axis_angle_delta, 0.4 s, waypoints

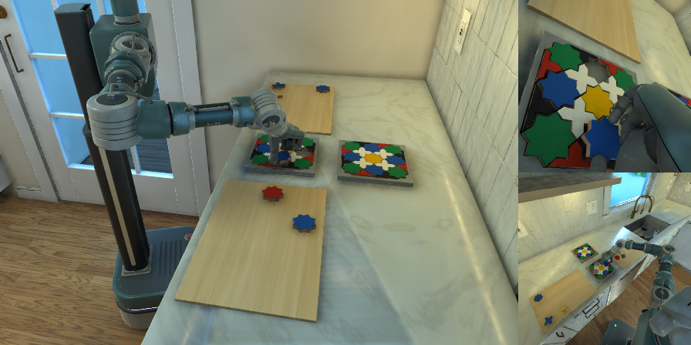R 444 -371 31, 0 0 -100, 66 75 0, 26, tips 17 19 107, 16 75 107, 7 45 63, -10 43 56, -22 42 51. Base. Camera 246 -1253 610, 12 81 -57, 99 -16 -1

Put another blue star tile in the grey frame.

position: 0.1 -0.1 -0.5; rotation: -0.78 -0.60 0.16 0.4; gripper: 1.0; thumb: 0.0 0.6 -0.2; index: 0.1 -0.6 -0.2; middle: 0.0 0.0 0.0; ring: 0.0 -0.1 0.0; little: 0.0 0.0 0.0
base: 0.0 0.0 0.0
